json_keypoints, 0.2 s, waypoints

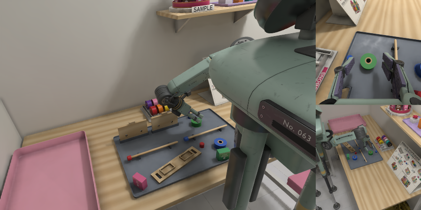R 649 -11 76, 19 -68 -71, -96 -27 0, 74. Base. Camera -148 392 668, 83 -23 -51, -30 -95 -7
{"arm": {"points": [626.4, 70.7, 160.8, 694.6, 1.9, 75.8, 604.0, -23.4, 75.6]}, "base": [0.0, 0.0, 0.000]}

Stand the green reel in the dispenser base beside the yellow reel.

{"arm": {"points": [626.0, 70.5, 158.9, 693.5, 1.4, 73.6, 602.9, -23.5, 73.8]}, "base": [-0.1, -0.2, 0.000]}
